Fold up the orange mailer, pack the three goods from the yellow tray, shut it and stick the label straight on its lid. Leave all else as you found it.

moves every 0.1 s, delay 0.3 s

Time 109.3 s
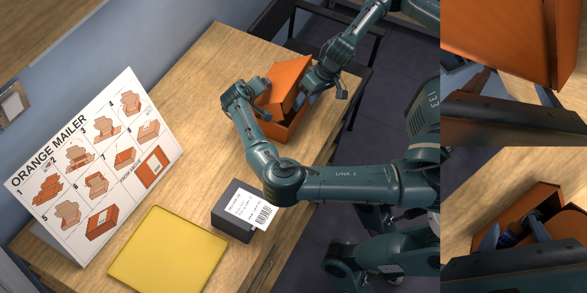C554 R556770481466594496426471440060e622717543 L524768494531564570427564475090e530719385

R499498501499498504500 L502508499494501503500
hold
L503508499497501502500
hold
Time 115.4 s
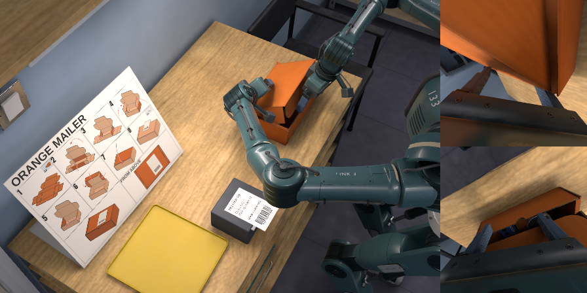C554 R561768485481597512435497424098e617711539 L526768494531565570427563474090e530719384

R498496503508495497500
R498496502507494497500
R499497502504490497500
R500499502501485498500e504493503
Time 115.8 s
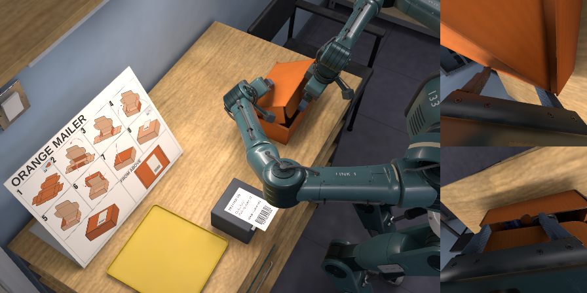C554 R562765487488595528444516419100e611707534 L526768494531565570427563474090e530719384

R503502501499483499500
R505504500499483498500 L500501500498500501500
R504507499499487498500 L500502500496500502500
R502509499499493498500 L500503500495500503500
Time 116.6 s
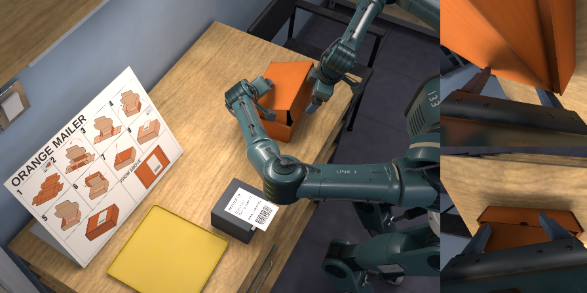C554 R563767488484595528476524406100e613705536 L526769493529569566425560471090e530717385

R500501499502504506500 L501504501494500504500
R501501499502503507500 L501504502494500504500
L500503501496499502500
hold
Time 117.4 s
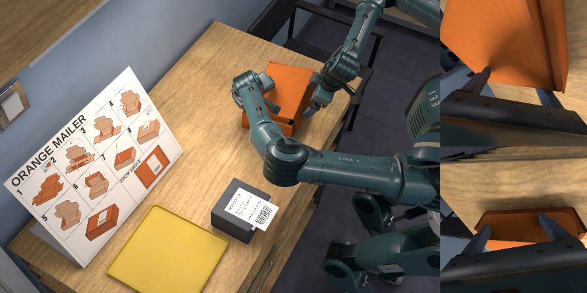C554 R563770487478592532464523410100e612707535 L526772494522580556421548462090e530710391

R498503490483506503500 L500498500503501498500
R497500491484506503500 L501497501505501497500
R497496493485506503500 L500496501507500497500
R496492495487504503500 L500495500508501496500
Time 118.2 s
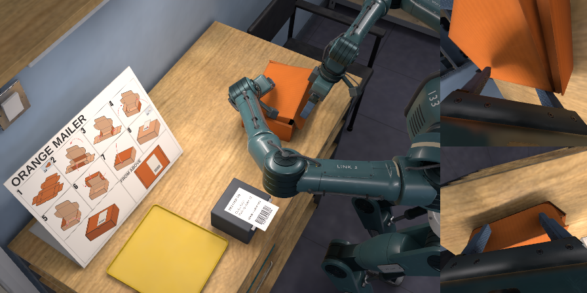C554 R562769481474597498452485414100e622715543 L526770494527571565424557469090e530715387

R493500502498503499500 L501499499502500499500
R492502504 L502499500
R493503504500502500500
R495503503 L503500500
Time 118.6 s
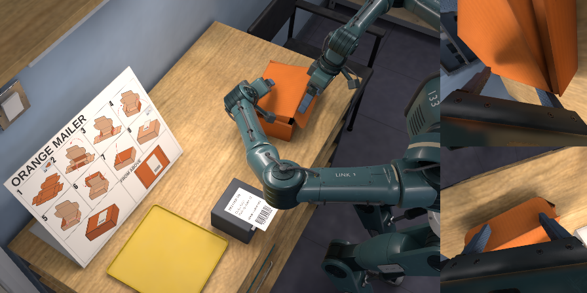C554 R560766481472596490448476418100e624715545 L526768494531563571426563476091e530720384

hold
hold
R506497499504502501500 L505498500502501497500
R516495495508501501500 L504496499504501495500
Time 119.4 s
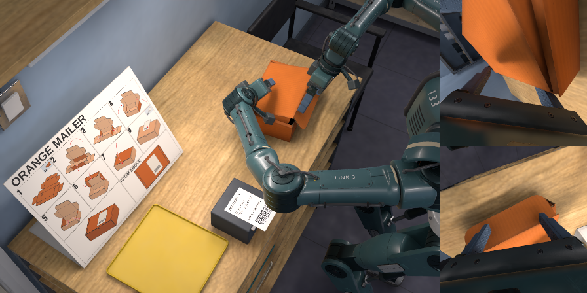C554 R560765481472596492447478418100e623714544 L527768494533560573427566479090e530722382

R504529499505500501500 L500500501500500500500
R494524503e497509496
R487515506
R485504506
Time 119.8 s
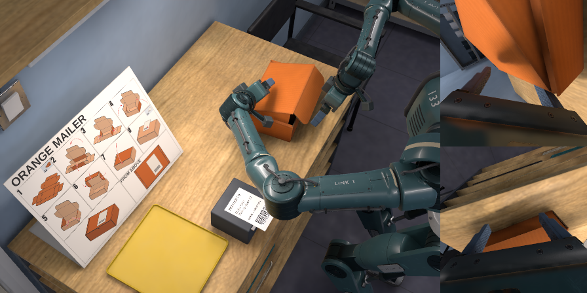C554 R571775477472595511445493416100e618717540 L526766493537553577431571484090e531725381

R492491503499500501500
R499481500497500502500
R501477499494500503500
R500478499492500503500
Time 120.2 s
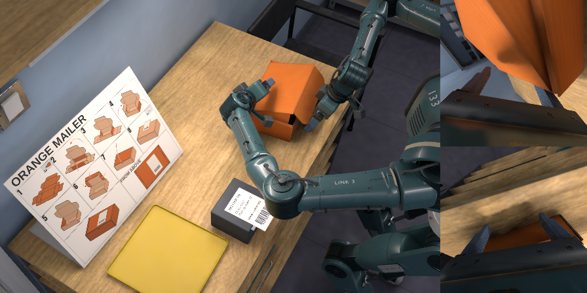C554 R566781479471595512446494416100e617719539 L526766494537553577431570484090e531725381

R499478500491500502500
R499479500492500500500
R504486497494499499500
R511493495495499498500e507497504
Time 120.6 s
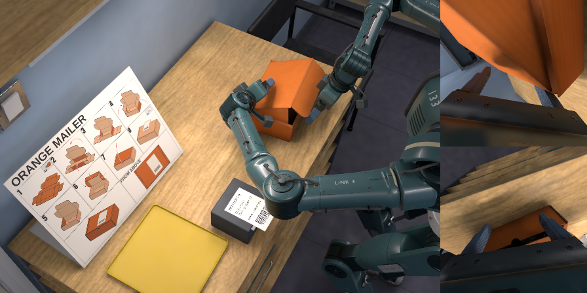C554 R566772479468595504446485417100e621716542 L526766494537553577431570484090e531725381

R513493494496499497500e506494505
R511491495497499497500
R507494497
R502497499500500499500
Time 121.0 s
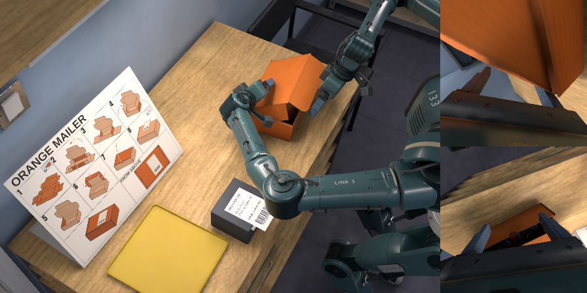C554 R568766478469595494447478418100e625714545 L526766494537553577431570484090e531725381

hold
hold
R497494503497499495500 L501502501498500501500
R494489504494498491500 L502503501496500503500
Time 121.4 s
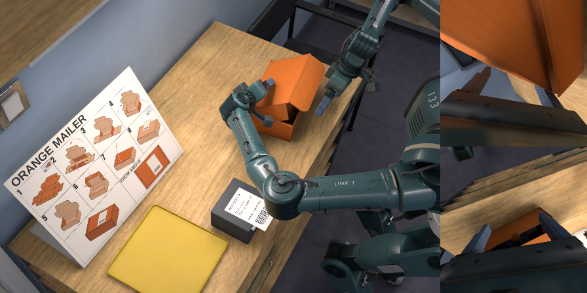C554 R572763476471595491447477418100e626713546 L526766494537553577431570484090e530726381

R492491504494498492500 L501503501495499503500
R492498503496498495500 L500503500496499502500
R493506503
R493511503
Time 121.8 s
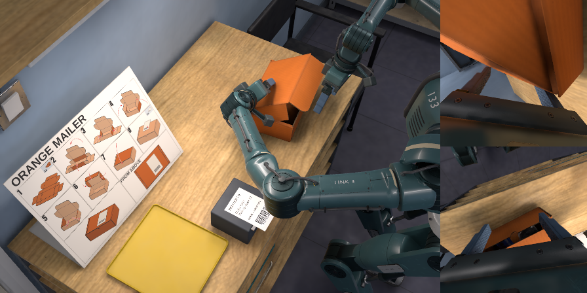C554 R570761477477597489447477419100e626712546 L527767494536555575430569483090e530724382

R492512503
R491512504499501501500
R490512504498501502500
R490510505499501503500
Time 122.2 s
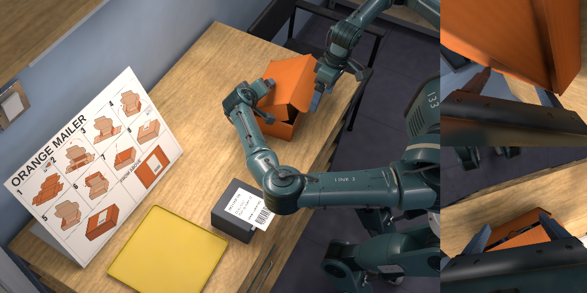C554 R567762479483597483447477418100e625714545 L527767494534559573428567479090e530723382

R490505505500501504500
R489501505501502505500
R488497505501503504500
R488495505
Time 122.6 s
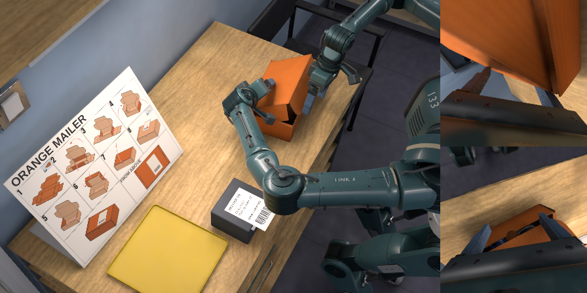C554 R563767480481596482447474419100e625717545 L527767494534559573428567479090e530723382

R492495504500501502500
R496496502
R498497501500501501500
hold
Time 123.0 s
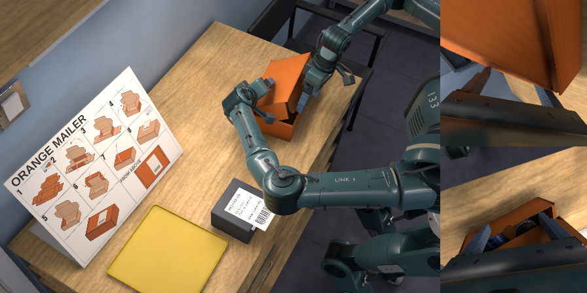C554 R558767482476596483447473420100e625717545 L526767494534558574429567479090e530723382

hold
R497498500500504499500 L502504499498502501500
R496498501500508498500
R496498501499509498500
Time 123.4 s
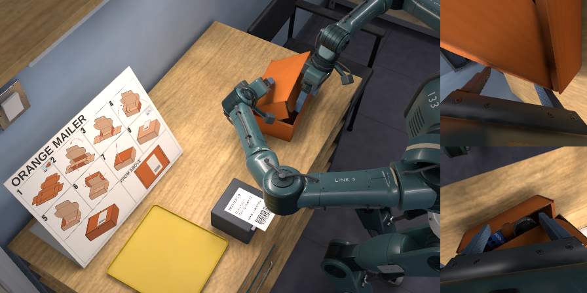C554 R558767482476596484447473420100e625717545 L526767494534558574429567479090e530723382

R496498501499508498500
R496498501499506499500 L502505500497501503500
L502506500495501504500
R498498500 L503507500494501504500
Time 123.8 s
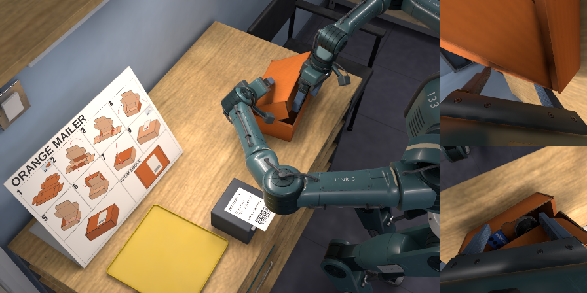C554 R557767482478596485440475424100e623717544 L526767494534559573429567479090e530723382

L503507500494501503500
hold
L503507499498501502500
hold
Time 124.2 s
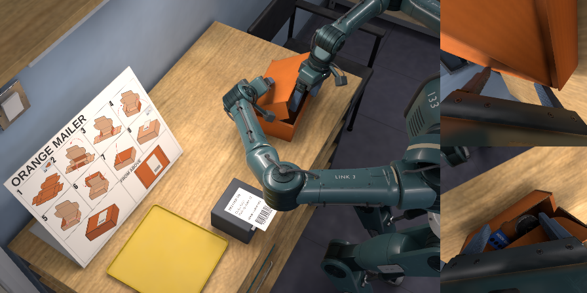C554 R556767483479597486436475427100e622717543 L526767494532562571427565477090e530720384

hold
R501500500499499501500 L503503499503503498500
R506501498500498502500e506499504 L503500499508504496500
R515500494501497503500e509497506 L501499499507503497500
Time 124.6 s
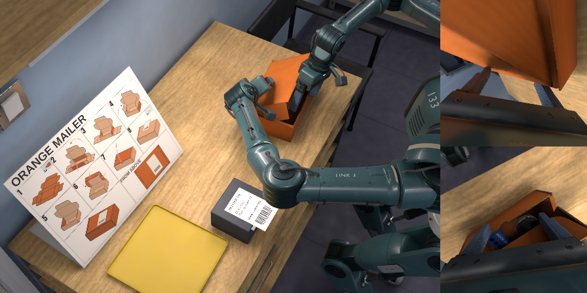C554 R556767482479597486436475427100e622717543 L526767494531564570427563474091e530720384

R525497491501496502500e510495507 L500499499504501499500
R530493489500496501500
R530488487500497500500
R520477491 L500498500
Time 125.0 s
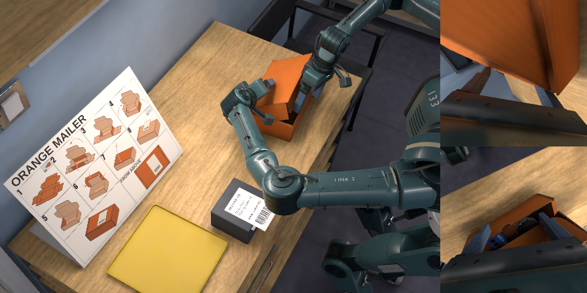C554 R558767482477596486439474425100e624716544 L527767494536558574429568481090e530724382

R509471496
R496474502
R487483506
R485496506
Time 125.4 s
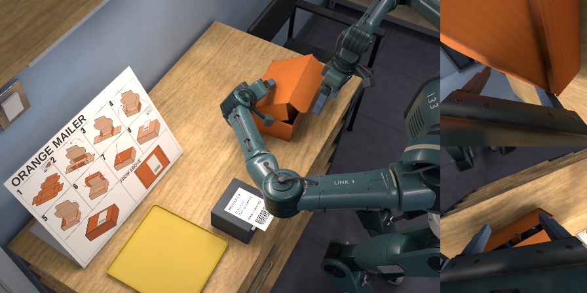C554 R571761477476596485443474422100e628713547 L527767494536556575429569483090e530725382

R488507505
R490514504
R490516505
R488515505
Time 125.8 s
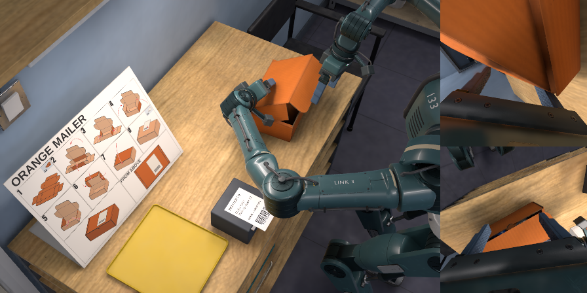C554 R567754478476596485443474422100e626710546 L527767494536556575429569483090e530725382

R486514506
R485512506499503502500
R486509505499506503500
R492505503500505502500
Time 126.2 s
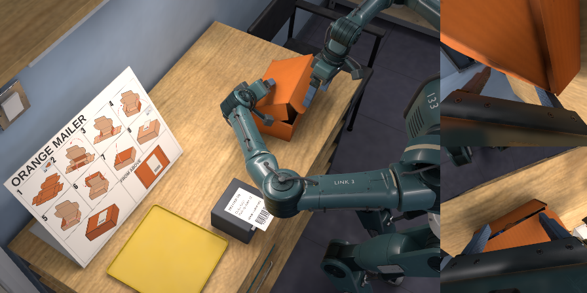C554 R562760480477596485443474422100e625714545 L527767494536556575429569483090e530725382

hold
hold
hold
R499501500500502501500e500497500 L501503500495500502500
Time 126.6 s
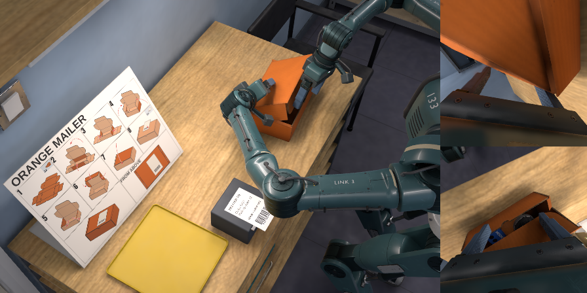C554 R557764482473595485440471425100e624716545 L527767494536556575429568483090e530725382

R500503500500503502500 L500505501491499504500
R500504501501501503500 L501506501492499504500
R500505501502499504500 L501507500493499504500e499487507
R499505501502498503500 L501507500493500504500e500487507
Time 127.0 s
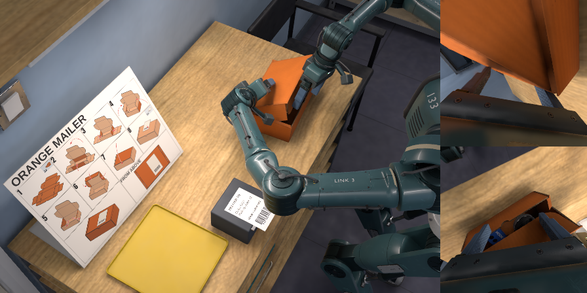C554 R557764482472595485439471426100e625716545 L527767494534560572428566480090e530724382

R500504501502497503500 L501507500493500504500e500489508
R500504501502497503500 L501507500494500503500e500491507
R501504501502498504500 L501507500494500503500
R501502501503498506500 L501507500492499504500
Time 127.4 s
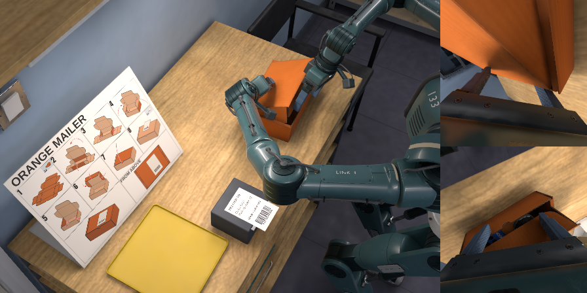C554 R557766482468594487442470424100e625716545 L526768494530568567425560473090e530718386

R503501500504496506500 L500508500491499505500
R505499499505495504500 L500508499491499506500
R507496500506494500460 L500509499491499506500
R508493504508495497500 L500509499490499506500
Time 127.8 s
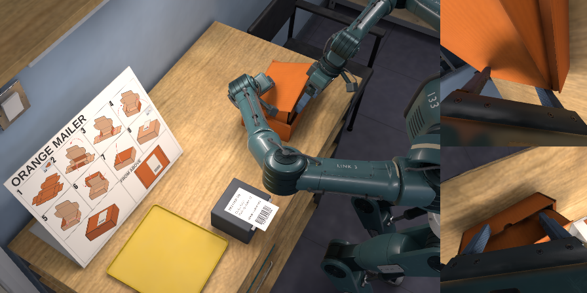C554 R558768482462592489448469420100e627717546 L526770494526576560422553466091e530714389

R508491508509497494500 L499509499490499506500
R508490510509497493500 L498508500491498505500
R507490511509497493500 L498507500492498504500
R507491511509498494500
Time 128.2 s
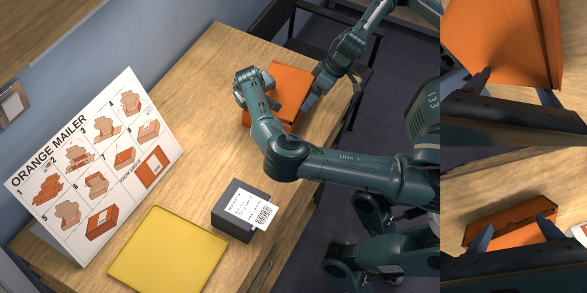C554 R561766483464593496455479413084e627715546 L526773494519585550419542460091e530709394

R507491511509498494500 L499506500498499502500
R504495507506498496500
hold
hold
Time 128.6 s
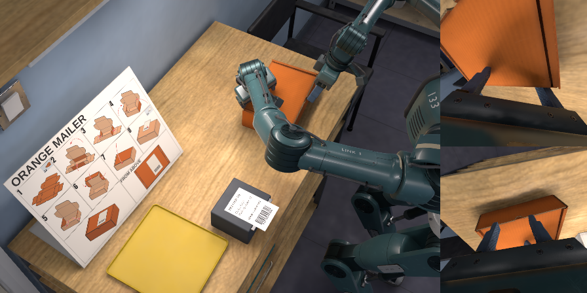C554 R565762488473596508457495410060e624709545 L526773494515589543418536456091e532706398

hold
R499500500
hold
hold
R499500501
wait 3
R499501500 L497487502503500499500
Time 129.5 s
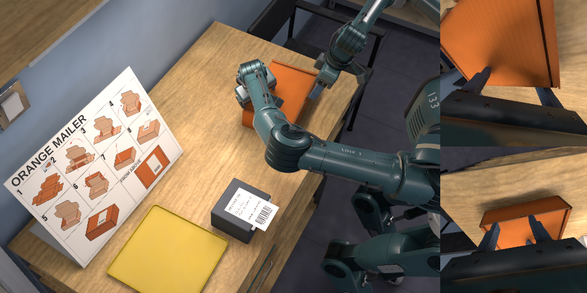C554 R565761489475596511458500409060e624707544 L526773494515589543418536456091e531706398

L495469502506501498469e499490489
L495460495505503502500e499481486
L498464486501505508500e500477484
L500479480498508513500e501479482
L501491475497509515500e501483480
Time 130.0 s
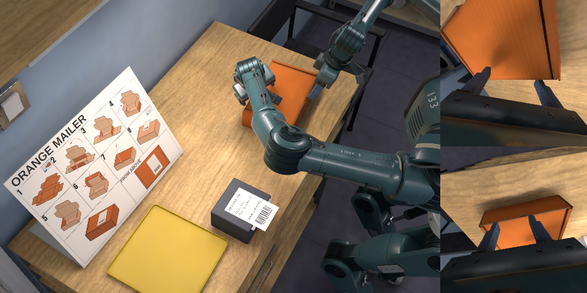C554 R565761489475596511458500409060e623707544 L525767494517586547418539458090e531705396

L501495473498510515500e502483476
L501496473498510515500
L501496473497510516500
L502495473497510516500
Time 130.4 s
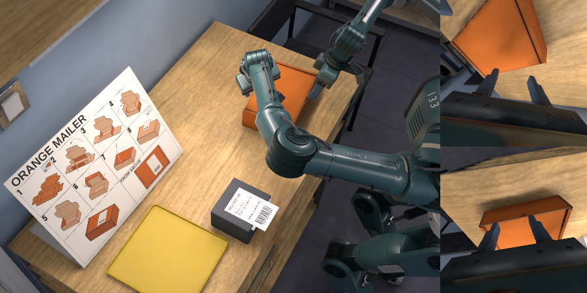C554 R565761489475596511458499409060e623707544 L525757486507589545408524468060e531696387

L502495472497510516500
L501495473497510515500
L499497474497510515500
L497498474498511516500
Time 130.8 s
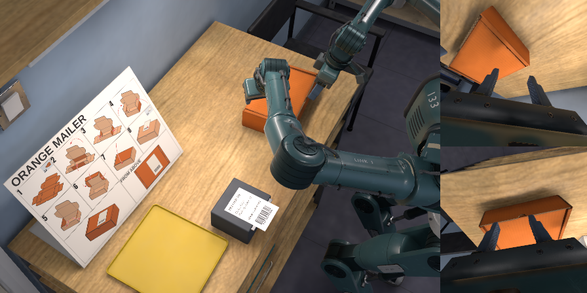C554 R565761489475596511458499409060e623707544 L525755474492590542402500482060e533689377

L495499473498511516500e507496474
R498498501500500500466 L494499474497510515500
R489489506498500498500 L492500475497510515500
R479481510495500497500 L490502474497510516500
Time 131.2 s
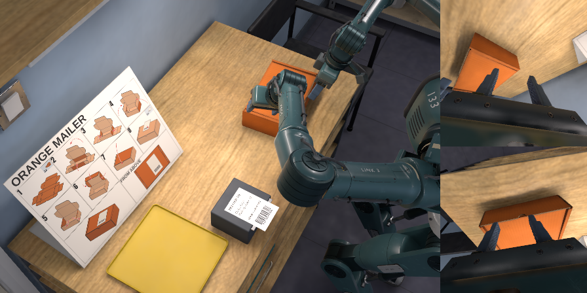C554 R565761489475596511458499409060e623707544 L525753462477588542403476499060e535687365

R474482511493499496500 L488504474497509515500
R473487513493499495500 L488503475498510515500
R472490513493499495500 L488503475498510516500e510523469
R471490512492499495500 L488503475497510516500e512527467
